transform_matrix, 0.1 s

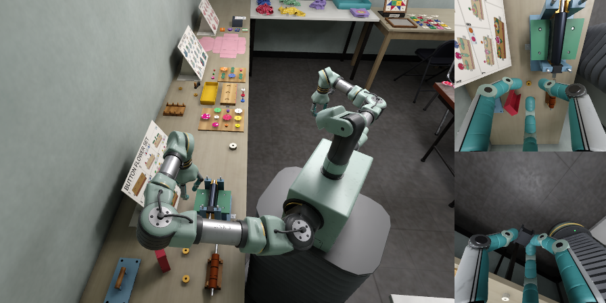R 272 -690 137, 1 -1 -100, -62 79 -1, 13, tips 0 -30 146, 6 4 145, -4 4 146. L 450 201 247, 0 0 -100, -51 -86 0, 32, tips 0 24 146, 21 -12 146, -21 -12 147. Base. Camera -21 620 1056, 41 -59 -70, -82 -57 0
right matrix: -0.786 -0.618 0.006 0.272 -0.618 0.786 -0.013 -0.690 0.003 -0.014 -1.000 0.137; gripper: 0.013; thumb: 0.000 -0.030 0.146; index: 0.006 0.004 0.145; middle: -0.004 0.004 0.146
left matrix: 0.861 -0.508 0.003 0.450 -0.508 -0.861 -0.001 0.201 0.003 -0.001 -1.000 0.247; gripper: 0.032; thumb: 0.000 0.024 0.146; index: 0.021 -0.012 0.146; middle: -0.021 -0.012 0.147
base: 0.000 0.000 0.000

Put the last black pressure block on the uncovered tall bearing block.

right matrix: -0.791 -0.611 0.011 0.288 -0.611 0.791 -0.023 -0.626 0.005 -0.025 -1.000 0.144; gripper: 0.022; thumb: 0.000 -0.005 0.135; index: -0.022 -0.012 0.121; middle: 0.024 -0.014 0.120
left matrix: 0.861 -0.508 0.001 0.440 -0.508 -0.861 0.000 0.264 0.001 -0.001 -1.000 0.239; thumb: 0.000 0.025 0.146; middle: -0.020 -0.011 0.146
